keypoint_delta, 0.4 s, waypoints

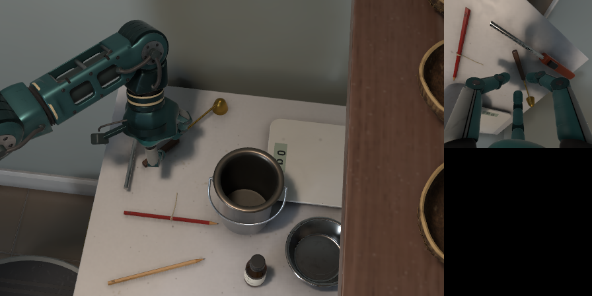R -90 1112 569, 10 99 13, 8 -14 99, 34, tips 0 -25 153, 22 13 152, -22 13 152. Camera 1183, 2 90 45, 100 -2 0

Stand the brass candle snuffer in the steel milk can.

R495520495487503505513497508i500500500m500500500
